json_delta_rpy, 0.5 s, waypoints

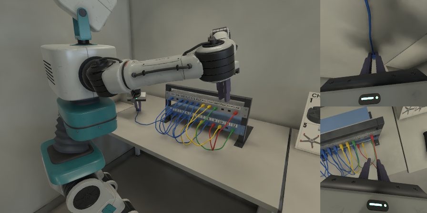R 534 -343 279, 25 -5 -97, -17 -99 0, 23. L 498 332 17, 31 39 -87, -79 62 0, 13. Base. Camera -152 -754 530, 58 73 -36, 78 -62 0

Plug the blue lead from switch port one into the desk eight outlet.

{"right": {"position": {"x": 0.3, "y": -0.2, "z": -0.3}}, "left": {"position": {"x": -32.4, "y": -81.6, "z": 149.0}, "rotation": {"roll": 0.1, "pitch": 0.0, "yaw": -9.3}, "grip": 0.00}}
